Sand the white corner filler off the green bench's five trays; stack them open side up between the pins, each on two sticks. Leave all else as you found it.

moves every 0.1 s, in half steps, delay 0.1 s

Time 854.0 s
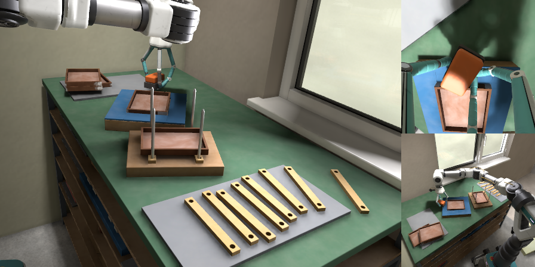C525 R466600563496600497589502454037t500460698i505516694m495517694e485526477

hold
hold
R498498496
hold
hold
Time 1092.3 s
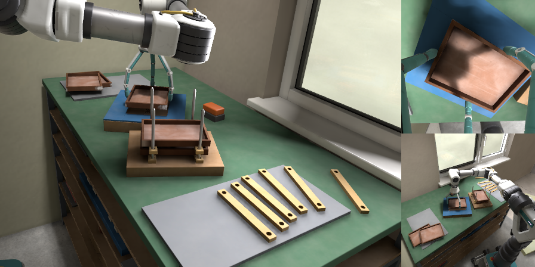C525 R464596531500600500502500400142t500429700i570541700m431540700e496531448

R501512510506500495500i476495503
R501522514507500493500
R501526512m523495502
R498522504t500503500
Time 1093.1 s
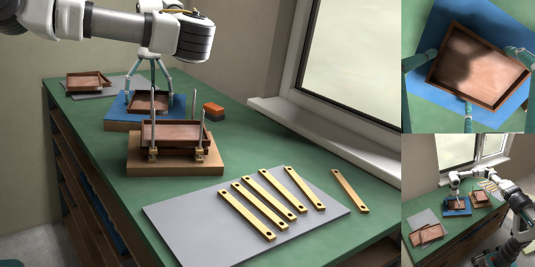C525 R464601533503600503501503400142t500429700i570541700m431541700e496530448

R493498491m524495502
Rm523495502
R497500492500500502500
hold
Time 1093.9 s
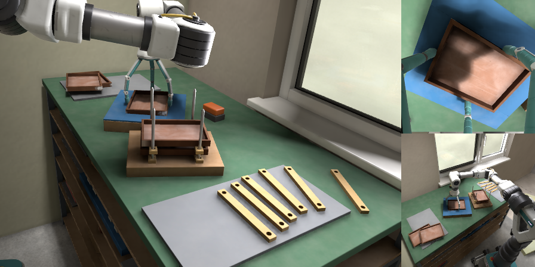C525 R464602533502600503501503400142t500427700i571539700m431539700e495533447

R502502496
hold
hold
hold
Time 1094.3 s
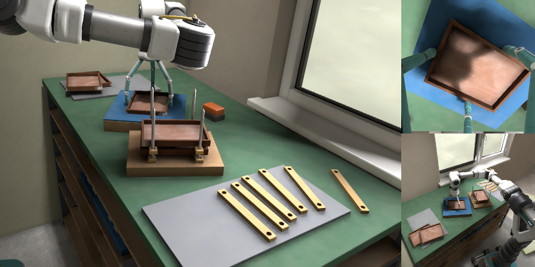C525 R464602533500600503501503400142t500427700i570539700m431539700e495534447

R498496496
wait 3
Rt500504501i481495502m519495502
Rt500502500i492499501m508499501
Rt500499500i500501500m500501500
Rt500499500i501501500m499501500
Rt500498500i501501500m499501500
Rt500498500i501502500m498502500
Rt500495500i503503500m496503500
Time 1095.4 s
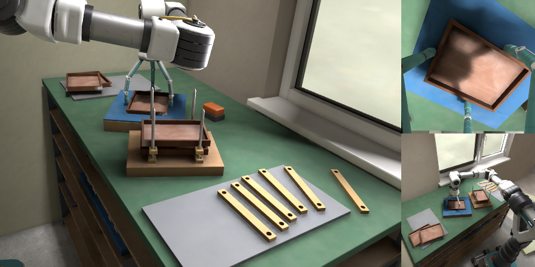C525 R464602533500600503501503400147t500424700i573540700m429540700e495534447

Rt500487500i509506500m492505500
Rt500487500m494504500
Rt500492499i503503500
Ri498500500
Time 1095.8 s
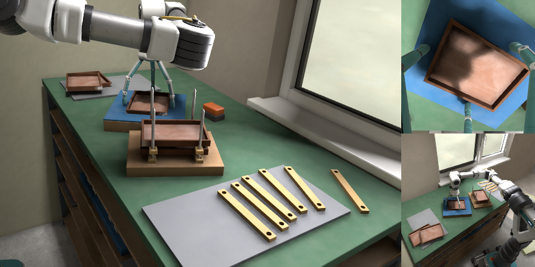C525 R464602533500600503501503400170t500411700i582546700m421545700e495534447

Rt500499500i497499500
Rt500499500
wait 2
R500484498t500504500i497498500m504498500
R500468496t500510500i492495500m509495500
R500448496t500512500i490495500m510494500
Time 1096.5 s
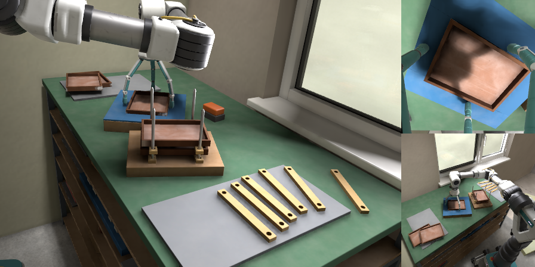C525 R464601533500600503501503400163t500412700i576544700m424544700e495534447

R498434496t500511500i491495500m510494500
R498436498t500512500i491495500m510494500
R498446498t500512500i491494500m510494500
R498466498t500511500i491494500m510494500
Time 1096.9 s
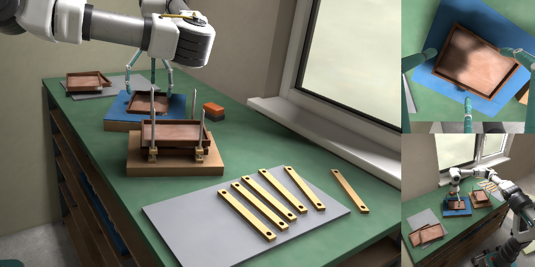C525 R464592533500600504501504400131t500429700i563537700m438536700e495533447

Rt500512500i491495500m510494500
Rt500512500i490495500m510494500
Rt500505500i490495500m509495500
Rt500505500i496498500m504498500
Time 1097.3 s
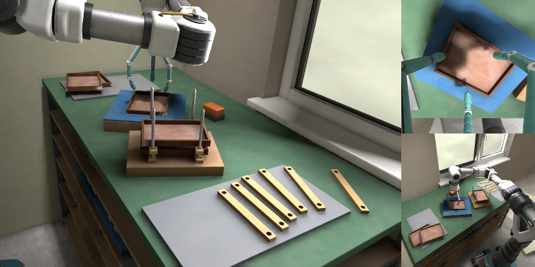C525 R464589533500600503501503400102t500444700i551530700m451528700e496531448

Ri496498500m503499500
Rt500504500i496498500m504498500
Rt500501500i499499500m501499500
Ri499499500
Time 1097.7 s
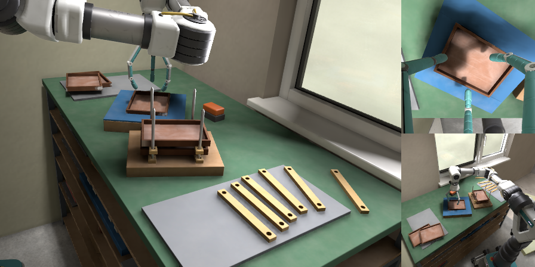C525 R464589533500600503501503400091t500448700i545527700m456526700e496531448

R498498500m499501500
R498498502500502502500
R498498504e498504504
R501500506498504502500e499502506
R501500508e499500508
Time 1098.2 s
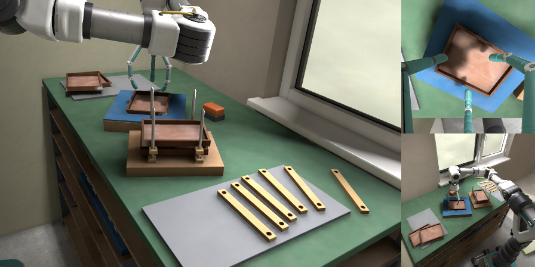C525 R464589533499600503501503400092t500448700i545526700m455526700e495531448

R501500512498504500500e497498514
R501500514500506500500e497502512
R503500514500508500500e497500512
R505502514500508500500e497498512
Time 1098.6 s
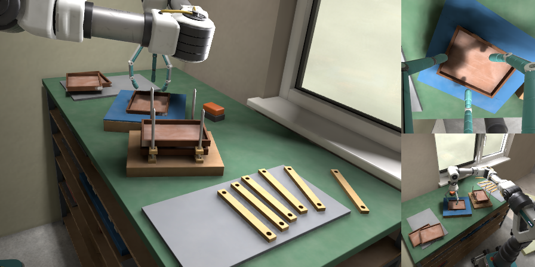C525 R465590535499600502498502400092t500448700i545526700m455526700e495530450

R507502515498508500500e497494514
R512502517498510500500e497490516
R514500519500512500500e497492514
R518498518500512500500e497492514
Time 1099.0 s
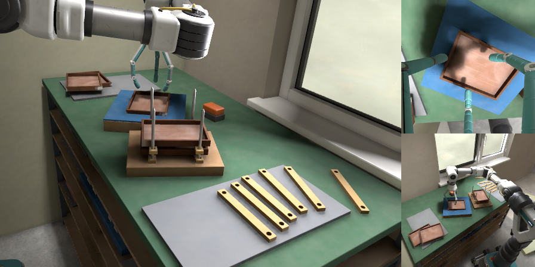C525 R466591538499600501493501400092t500448700i545526700m455526700e495529453

R522496518500512500500e497490514
R526496516500514498500e499484510
R531496515500516498500e499482510
R535496513500518498500e499480510
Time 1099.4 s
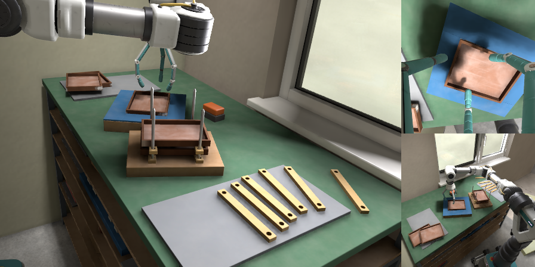C525 R470591541499600501486501401092t500448700i545526700m455526700e494527455

R541496510500520498500e499484508
R545496508500520498500e500482504
R549496506500520498500e500486504
R553494503500522498500e502484502
